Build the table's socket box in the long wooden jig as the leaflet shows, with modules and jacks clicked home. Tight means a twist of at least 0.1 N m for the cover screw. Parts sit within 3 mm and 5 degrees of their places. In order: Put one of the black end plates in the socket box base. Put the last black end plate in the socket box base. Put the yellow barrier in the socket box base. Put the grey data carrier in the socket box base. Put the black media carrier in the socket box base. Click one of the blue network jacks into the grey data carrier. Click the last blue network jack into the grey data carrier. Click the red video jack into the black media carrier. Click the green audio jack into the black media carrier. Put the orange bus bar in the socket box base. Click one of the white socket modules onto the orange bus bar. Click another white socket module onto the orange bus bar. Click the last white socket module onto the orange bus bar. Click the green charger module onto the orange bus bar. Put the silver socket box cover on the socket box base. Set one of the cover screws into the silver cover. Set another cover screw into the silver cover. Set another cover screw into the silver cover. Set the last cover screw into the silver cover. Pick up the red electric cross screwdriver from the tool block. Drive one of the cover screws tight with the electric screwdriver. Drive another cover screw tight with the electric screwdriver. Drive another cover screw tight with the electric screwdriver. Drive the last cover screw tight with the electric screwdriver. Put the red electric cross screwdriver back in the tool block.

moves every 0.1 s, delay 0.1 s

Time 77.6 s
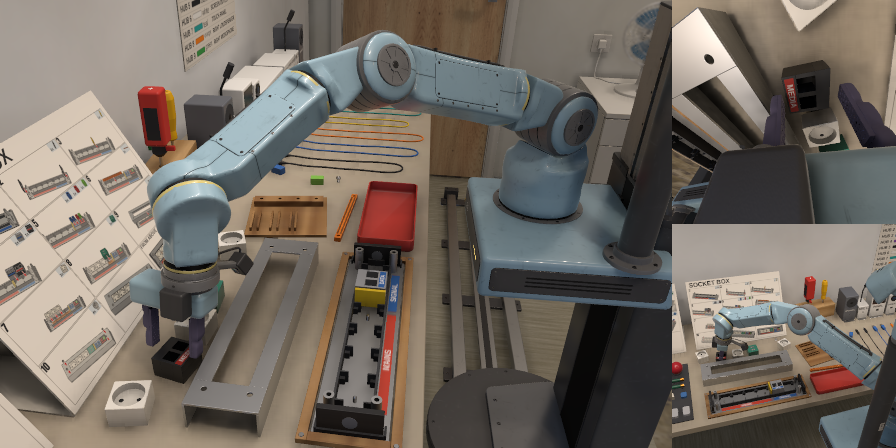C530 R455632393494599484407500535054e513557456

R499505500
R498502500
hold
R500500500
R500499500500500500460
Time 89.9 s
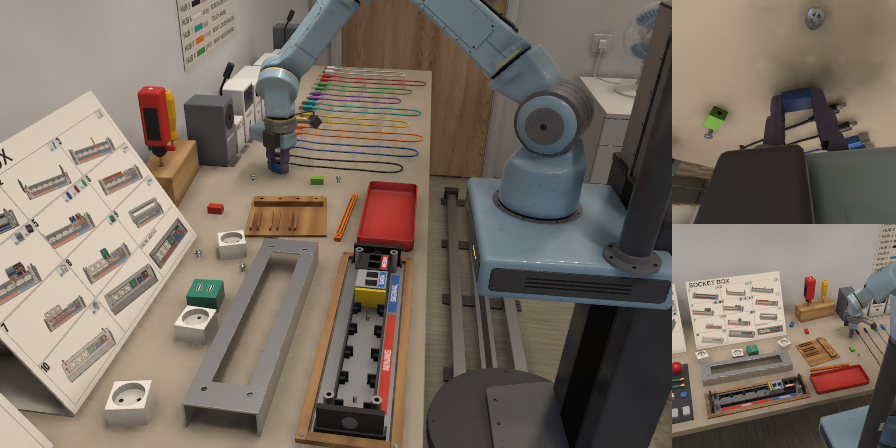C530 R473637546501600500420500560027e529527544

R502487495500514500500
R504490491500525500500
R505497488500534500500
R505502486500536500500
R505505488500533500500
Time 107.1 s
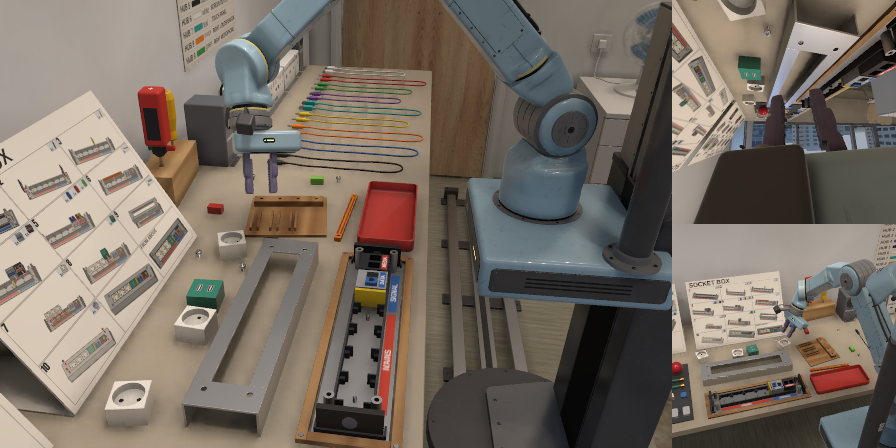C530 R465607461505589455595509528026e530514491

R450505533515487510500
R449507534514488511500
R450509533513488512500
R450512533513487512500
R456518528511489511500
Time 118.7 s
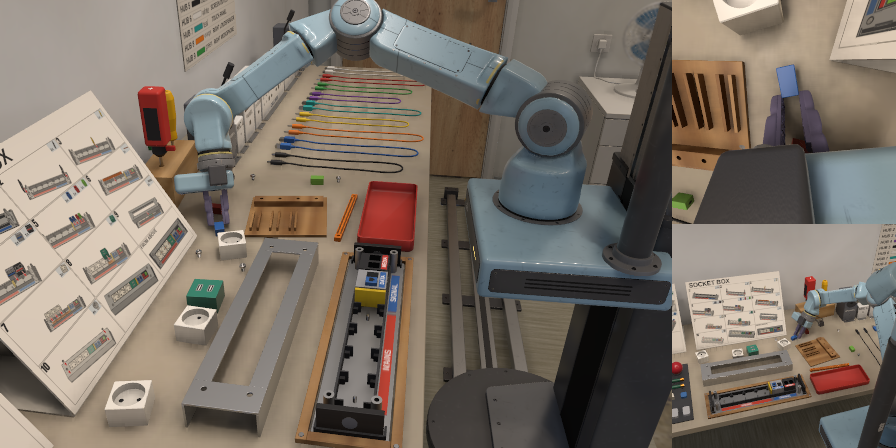C530 R449638487513586451403502478016e510559542

R503483498504505501500
R506477496507511501500
R510479492511519501500
R514483489515526500500
R517486487517529499500
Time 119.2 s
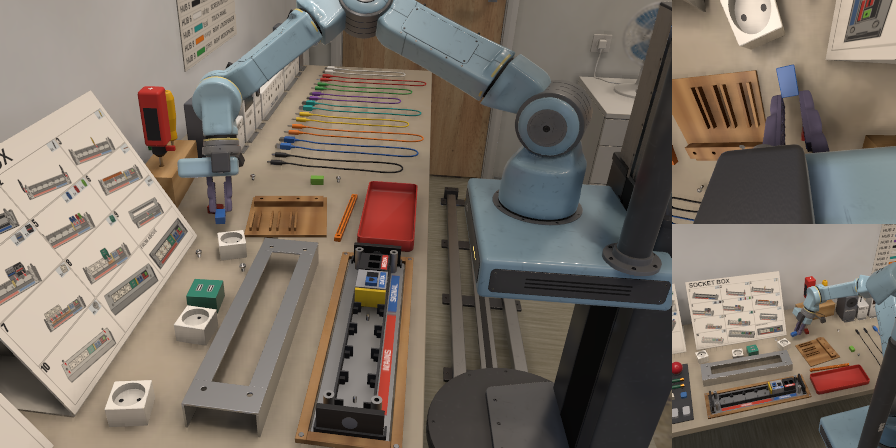C530 R452629485503591459400502495016e515545539

R519489487517531497500
R520490486517533495500
R523490484517537493500
R526491483516540491500e510479446
R528492481514542489500
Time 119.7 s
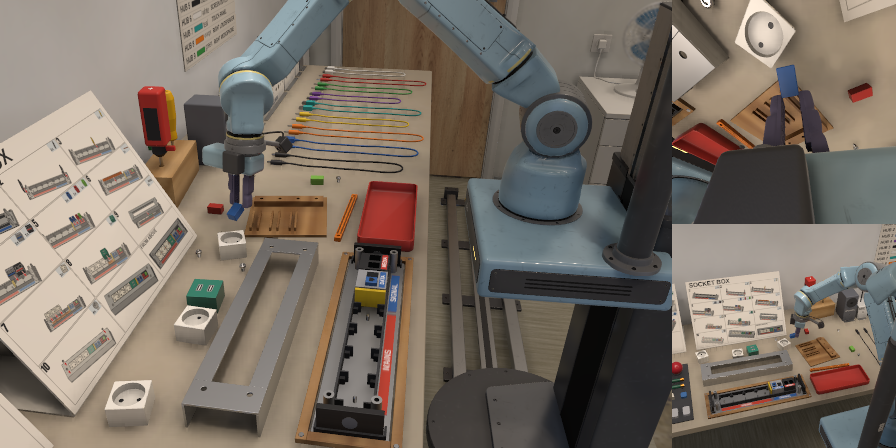C530 R462623478495600492416500554016e523521511

R529493480511543488500
R530493477508544488500
R531493476505545488500
R531495475503545487500
R531496475502544487500
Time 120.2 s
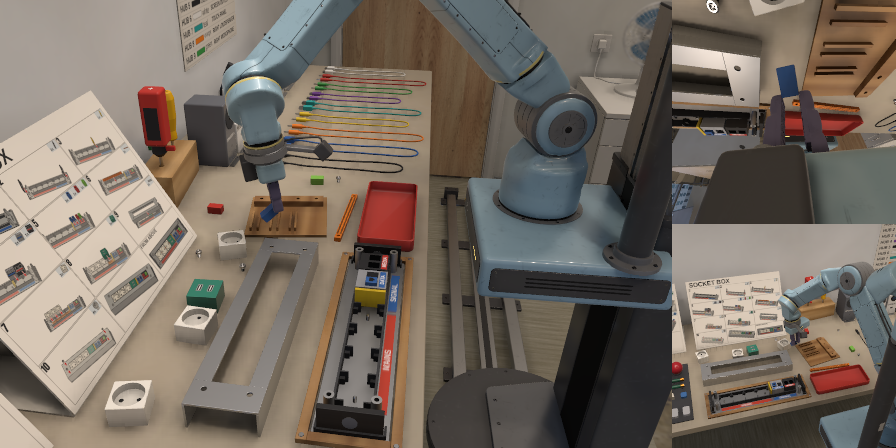C530 R478618467517598506484497599016e527516492

R530496474499544486500
R529496473496544486500
R528497474494543486500
R527497473492543486500
R524497474489540487500e506493517
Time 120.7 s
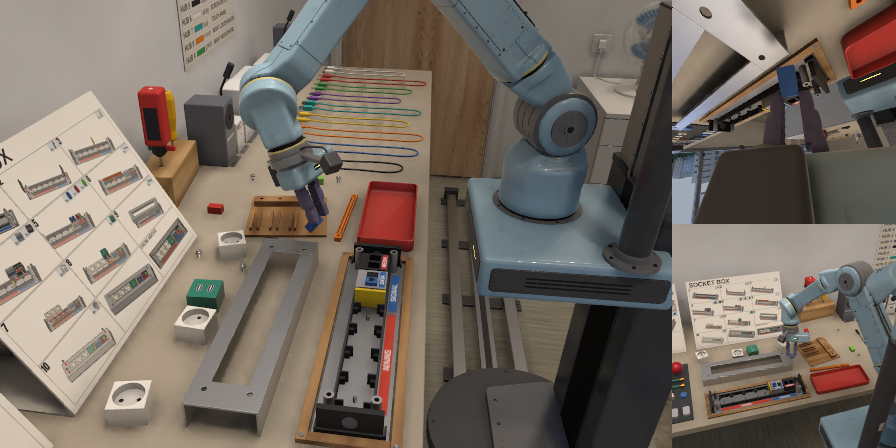C530 R495616453536591480562492578016e531514490

R522498476488537489500e505494522
R518498479488533492500
R514498483488527494500
R512499485489523496500
R511500486490521497500
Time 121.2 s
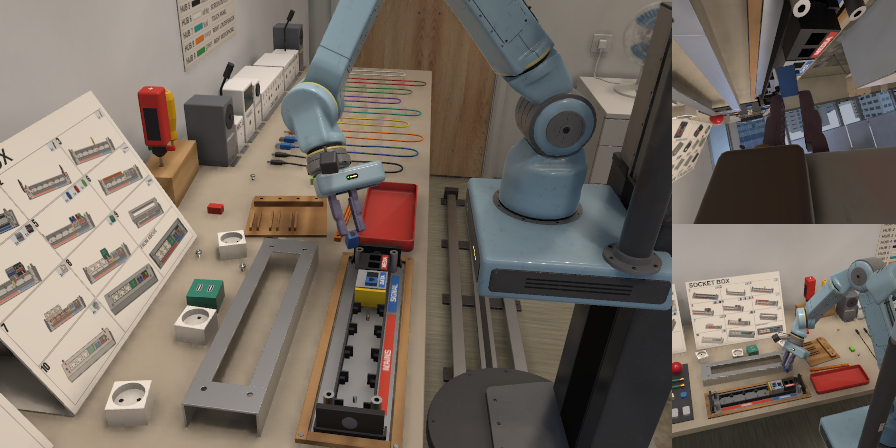C530 R506615441525577442596488526016e534510498

R509501488491518498500
R506502491492514499500
R506502492493513499500
R506502493493512499500e494506509
R506503493493512500500e496503499
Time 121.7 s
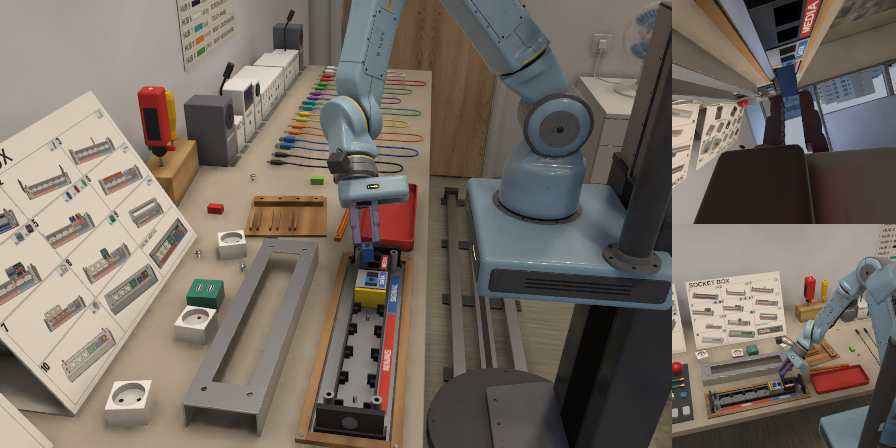C530 R511616435506566426599486495016e533511507

R504506495496509500500e496503492
R501510498e494505490
R499509500499501500500e494505494
R500505500
hold
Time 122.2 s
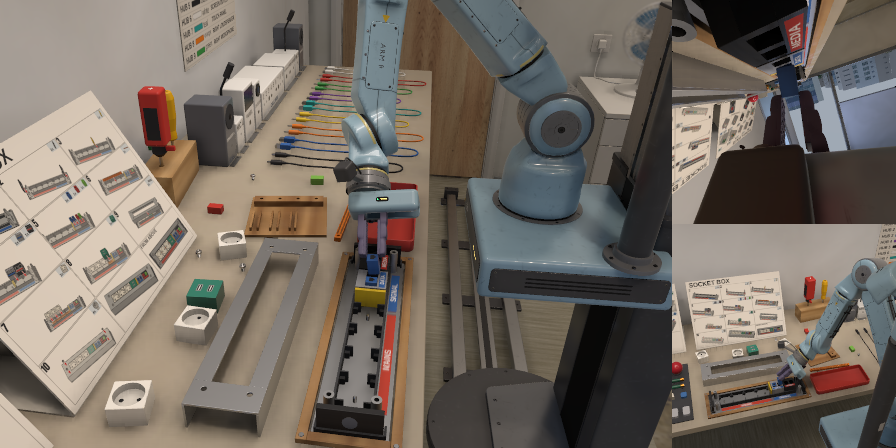C530 R512619433496561421598485484016e530513504

hold
hold
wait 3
R499501499501500500500
hold
R498501499
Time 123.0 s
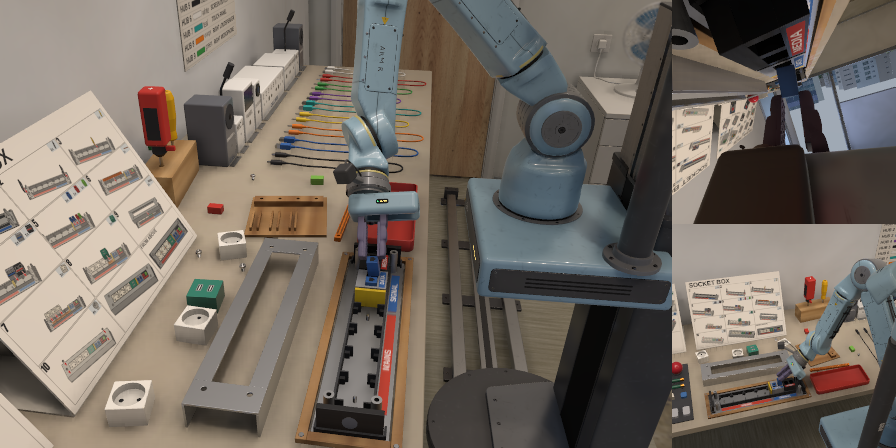C530 R512620433496562422598485484016e530514504

R498502499
R498502498
R499502499
R499502499
R500502499499500501500
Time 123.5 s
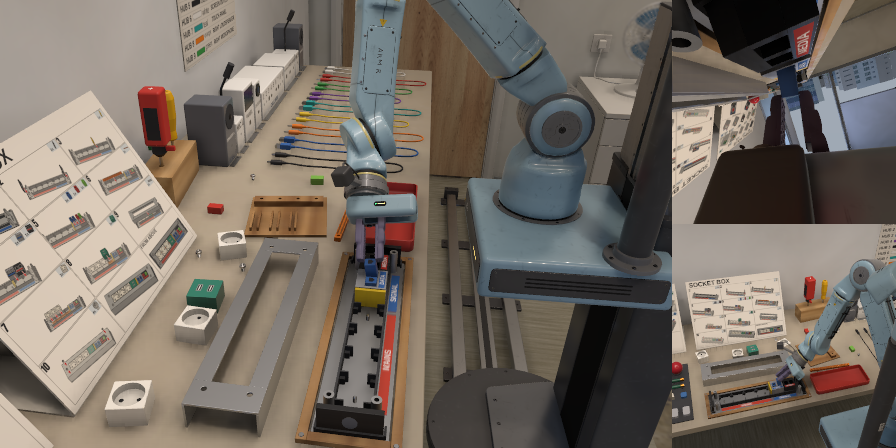C530 R512621432496562422598485484016e529514503

R501502501497500504500
R502502501495500507500
R503502502494500508500
R503502502494500509500
R502503502495500507500
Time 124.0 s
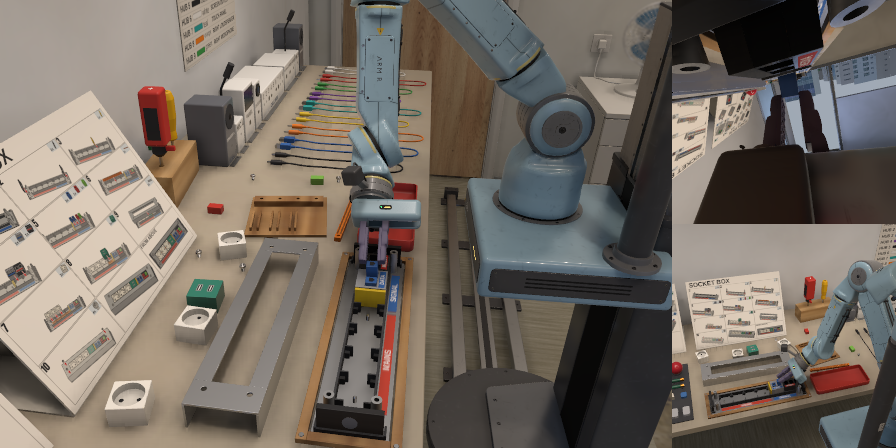C530 R513622433490555417599494485016e527516503

R501505500497500504500
R500505500
R500505500
R500506500
R500505500
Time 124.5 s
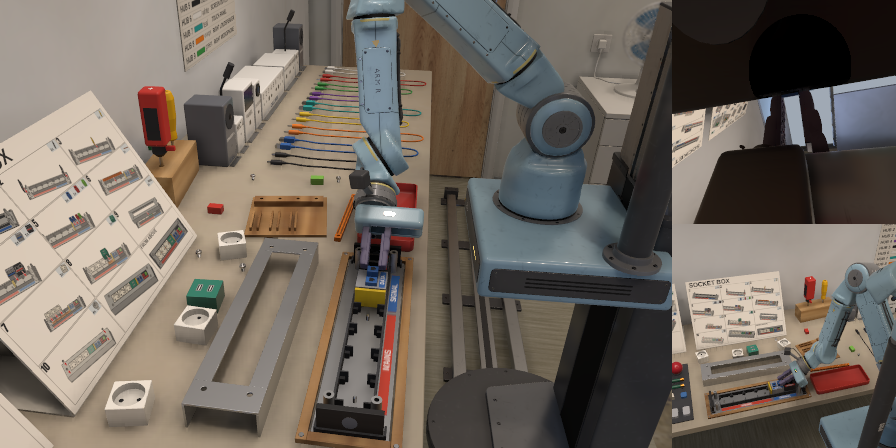C530 R513624433487552415599499485016e523520503

R500503500
hold
hold
R499504499
R499507499
R499509498
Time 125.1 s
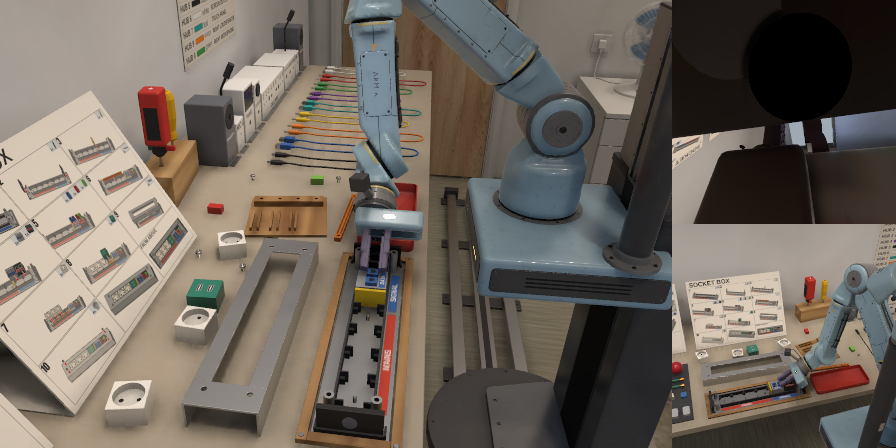C530 R513625433487551415599499485016e522522503

R499510498
hold
hold
R500504498
R500500499
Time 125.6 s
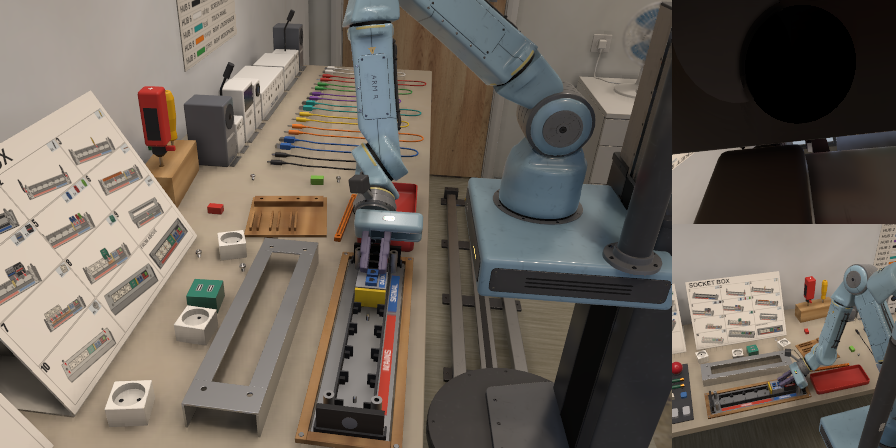C530 R513626433487550414599499485016e521523504

hold
R500500500
hold
hold
R500500500500500500510
R500500500500500500506
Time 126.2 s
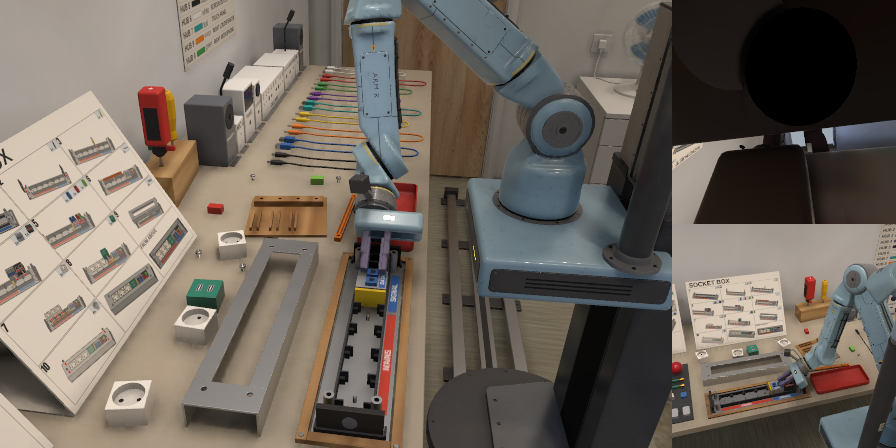C530 R513626433487551415599499485016e522522503

hold
hold
hold
R499500500
R498498500
R499495500
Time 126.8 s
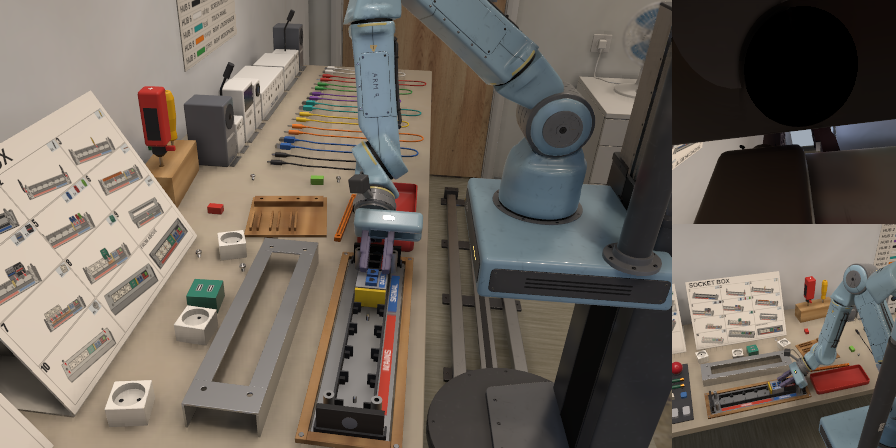C530 R513626433487552415599499485022e522522503

R499490501501499500500
R497484504502498500500e514486510
R493484507503495500504e513488518
R488491512505491499500e507495523
R484497515506489499500
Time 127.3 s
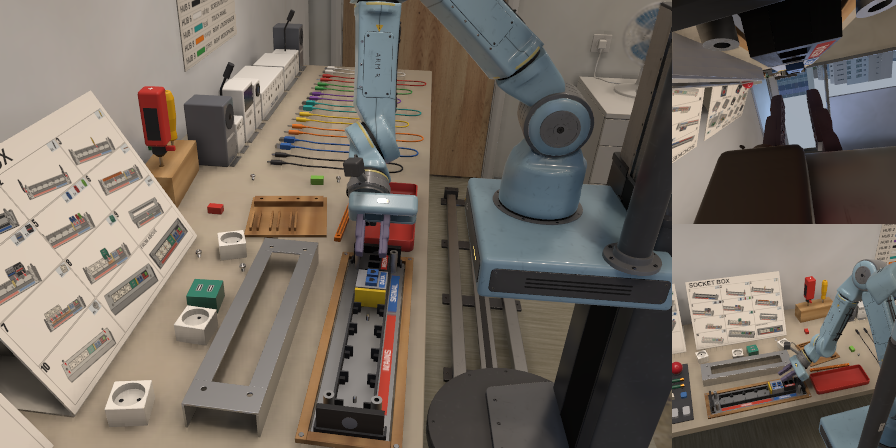C530 R510619435492555417600499490026e527516507

R483498516507489500500e505496505
R484498515508489500500e506493491
R483499517509488501500e505493482
R479501522510486502500e503495476
R478501523510484502500e500499474
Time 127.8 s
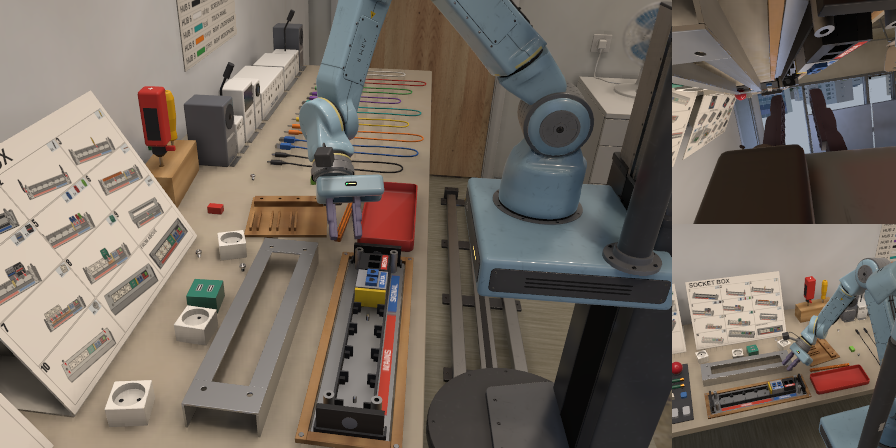C530 R500618445510566426599500513026e530514508

R475501525511483502500e497503473
R467503533514478504500e492509470
R460505540517473507500e486515476
R456506544518471510500e483519486
R454507545516471512500e481520494
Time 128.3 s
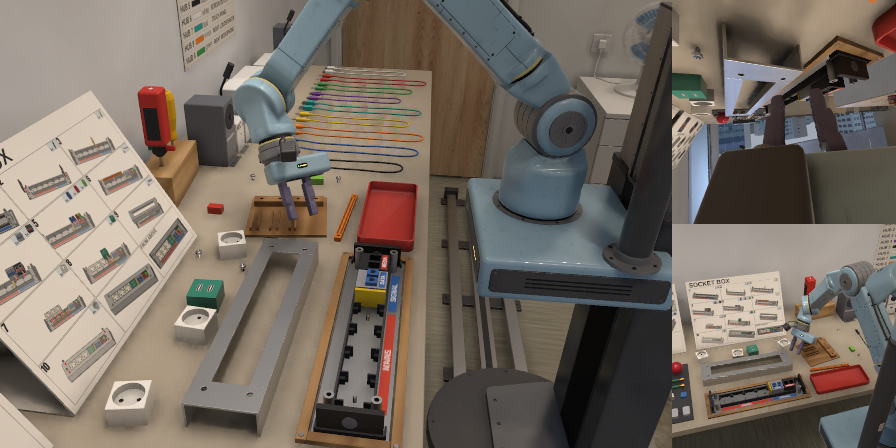C530 R482620463528584454586500552026e527517494

R453508544515471513500
R453510543513471514500
R452511543511471516500
R453513542509472517500
R457516537507474516500
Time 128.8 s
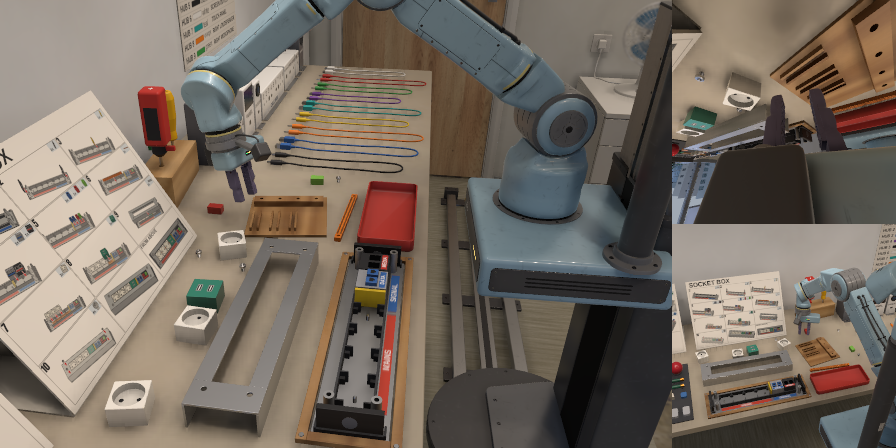C530 R456624488518598491546500589026e517528494

R464518531505478514500
R477517519503486510500
R488514509501493506500
R496509503500497502500
R499505501
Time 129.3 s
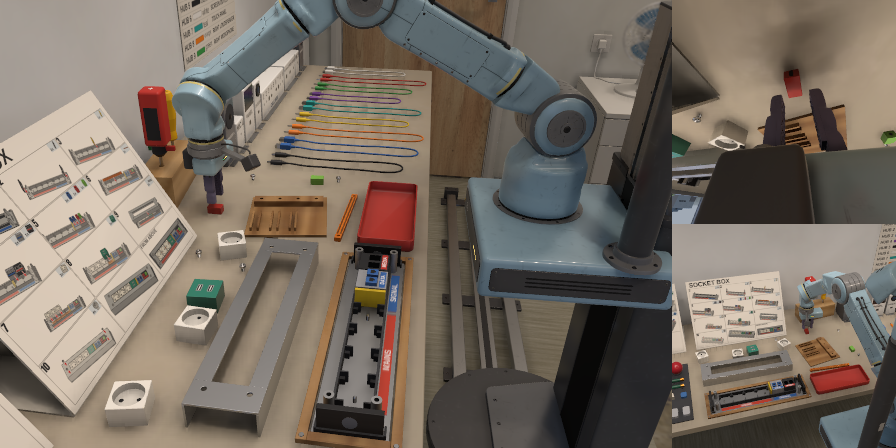C530 R443632500501600500519499598026e511536499

hold
hold
hold
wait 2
R500507500
R500514500
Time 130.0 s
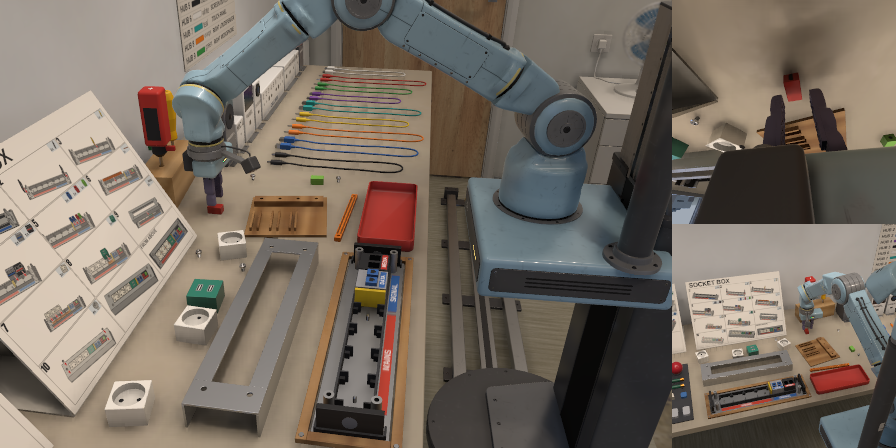C530 R442633500501600500519500598026e511537499

R500514500
R500510500500499501500
R500505501
R501502502500500500500
hold
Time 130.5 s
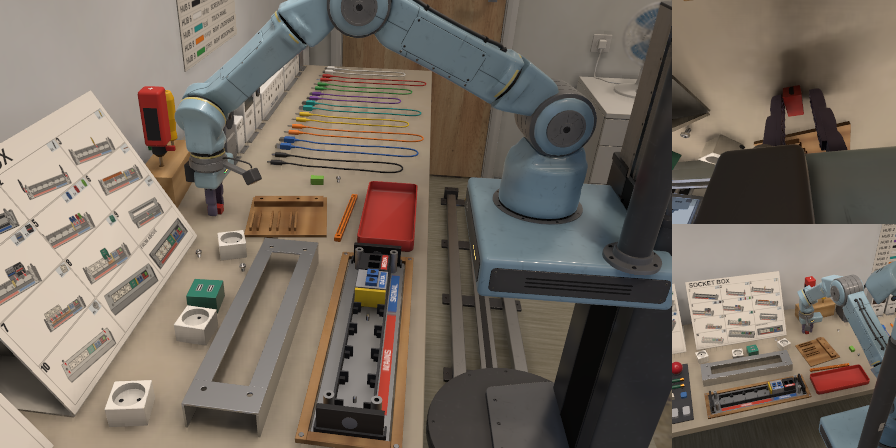C530 R442639500500600500518500598026e509539499

hold
R500499500500500500474
hold
hold
hold
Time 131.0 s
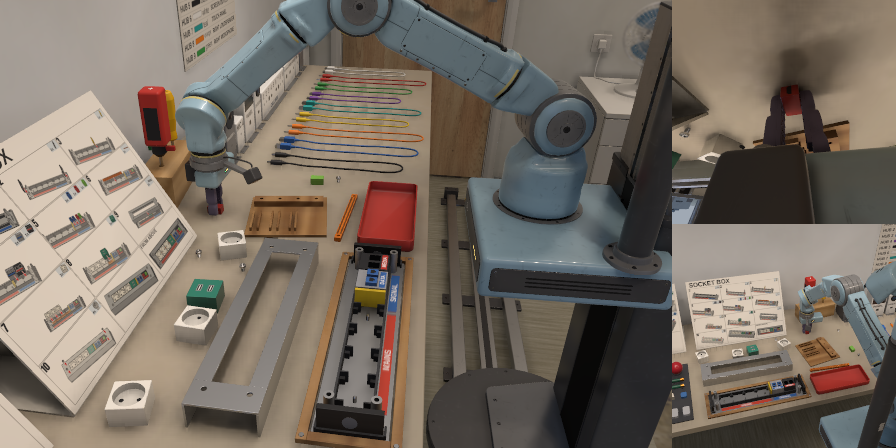C530 R443638500500600500518500598016e509539499

hold
hold
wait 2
R499497500
R500492501500498500500
R504486505500489500500
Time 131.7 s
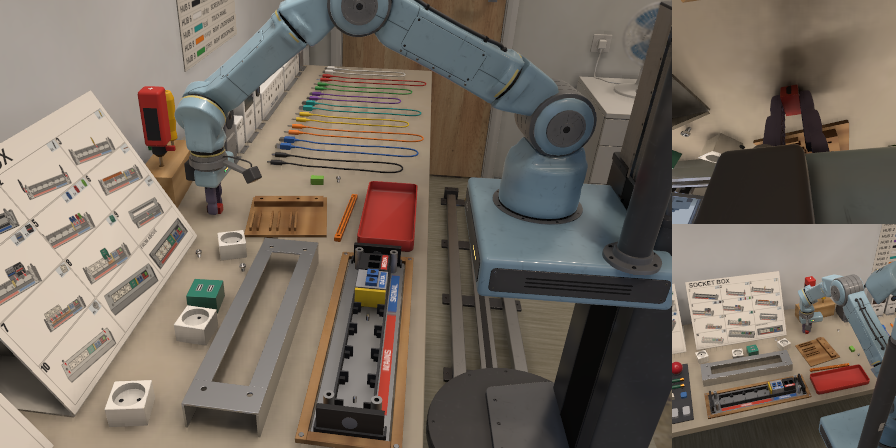C530 R443637500500600500518500598016e509539499

R508483510500477500500
R512489515500464500500
R514497518500456500500
R515503520500454500500
R514506518500457500500
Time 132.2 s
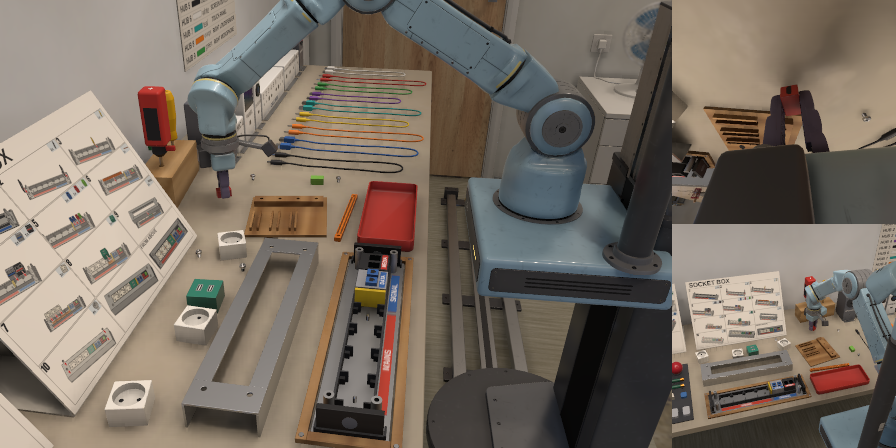C530 R448632507500600500459500591016e514533508

R510510513500468500500
R506511508500480500500
R503508504500490500500
R501504502
hold
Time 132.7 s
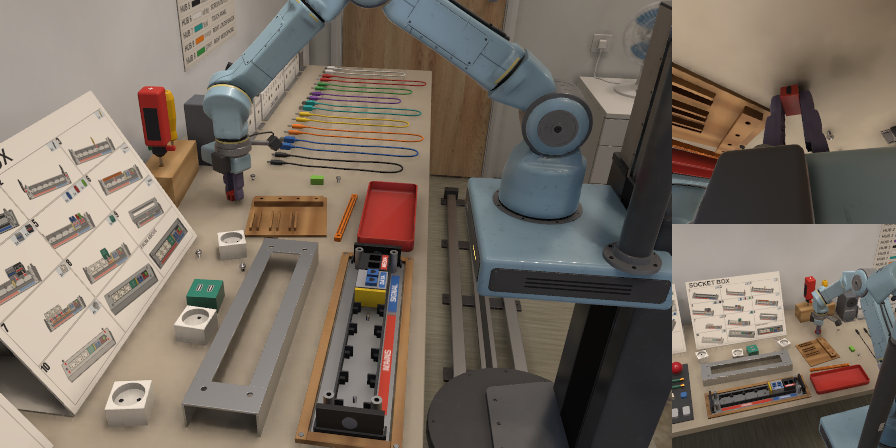C530 R452637513501600500424500565016e515533517

R500501500500500500500
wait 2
R500501500
R500503500
R500504500
R500503500
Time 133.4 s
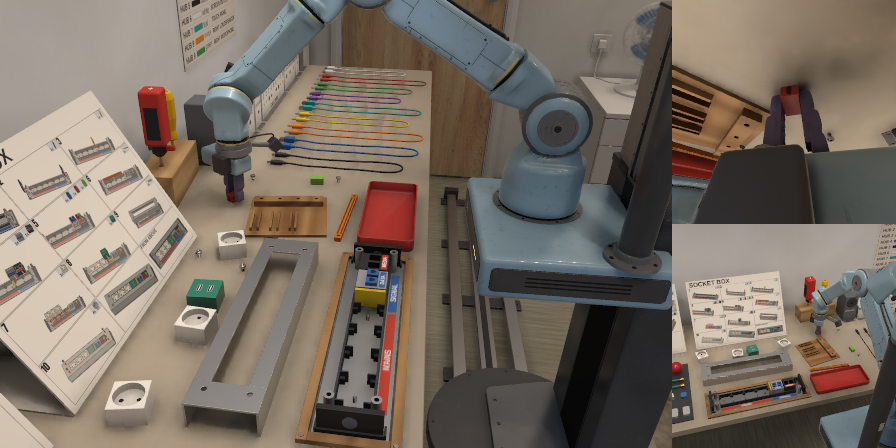C530 R452638513501600500424500565016e514533517

hold
hold
R500500500500500500510
hold
hold
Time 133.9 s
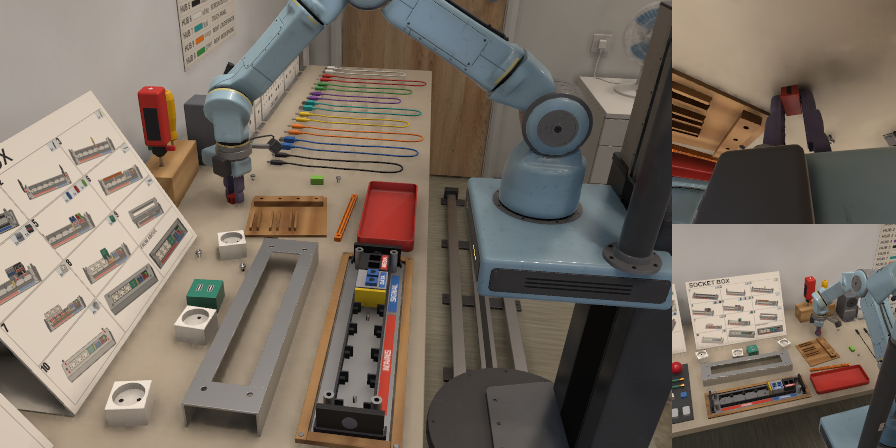C530 R452638513501600500424500565021e514534517

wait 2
R501500499
R501499499
R501496499
R501491499
R500484500
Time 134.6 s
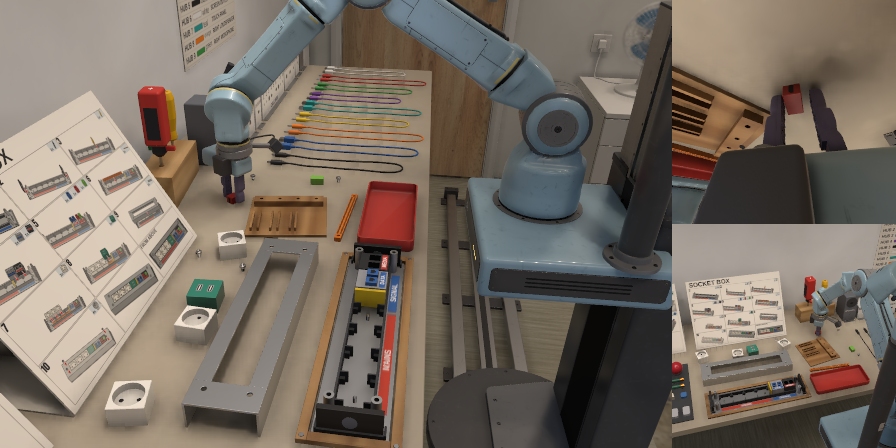C530 R453638512501600500424500565026e515533517

R499479500499506501500
R497477499498521503500
R496479499497534504500
R495484499496541506500
R494488499497544507500
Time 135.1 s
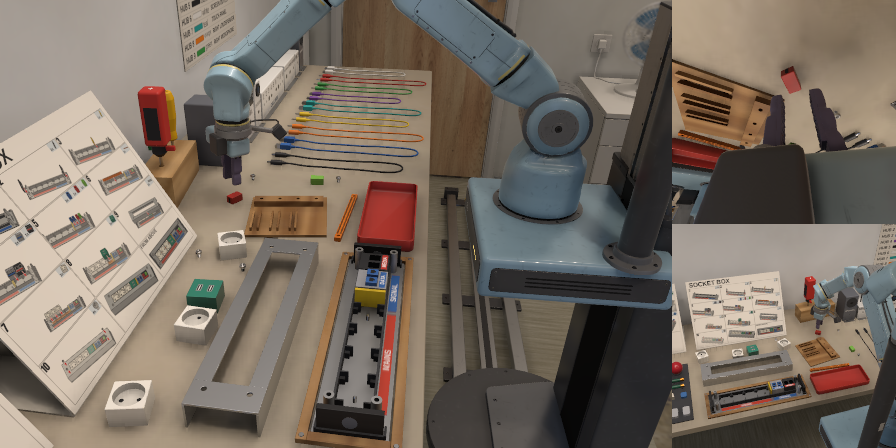C530 R452627512496600498446500584026e519526515

R494490499498545507500
R494493499500545507500
R495494501501545507500
R495495501502544507500
R495494502504545507500
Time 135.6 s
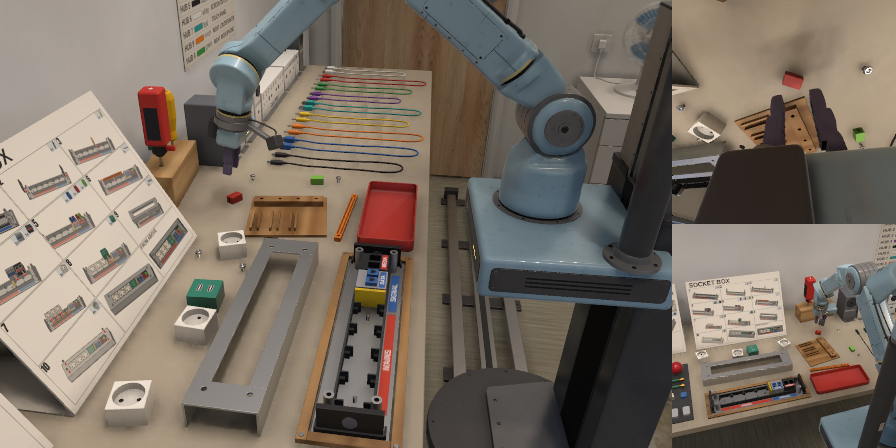C530 R449622512482598506528499596026e522521502

R496495501505545506500
R497496501506544505500
R497497502507545503500
R497497501507545502500
R498498500507544502500
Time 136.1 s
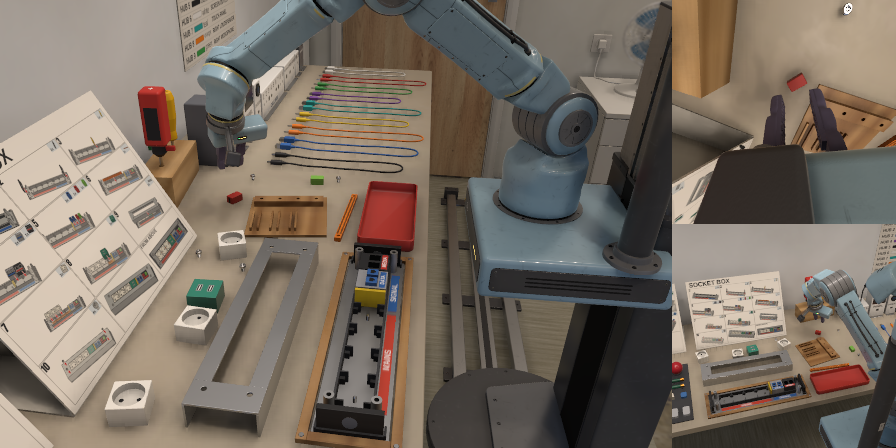C530 R446619513487594531591499540026e520528478

R499498501508544500500
R499499500508544499500e481538493
R499500499507543498500e479533512
R501503500506539497500e479528524
R500513501504527497500
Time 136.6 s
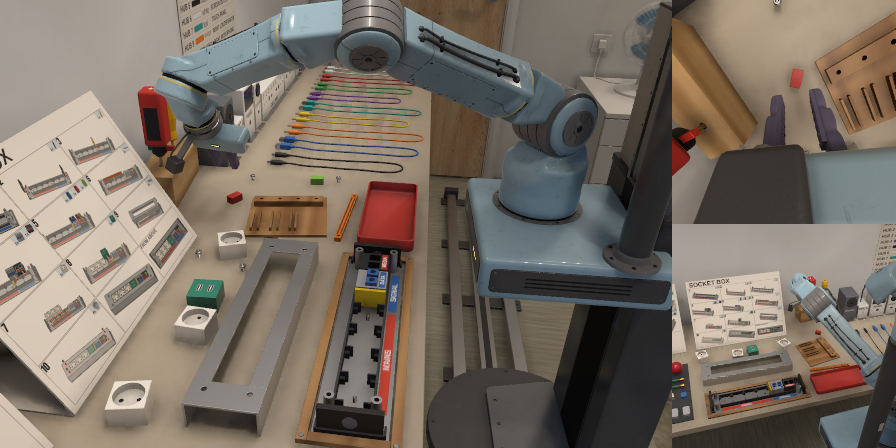C530 R446617512519588543591500459026e511546471

R500522500502515498500
R501525500
R500523500
R500518500499500500500
R500513500
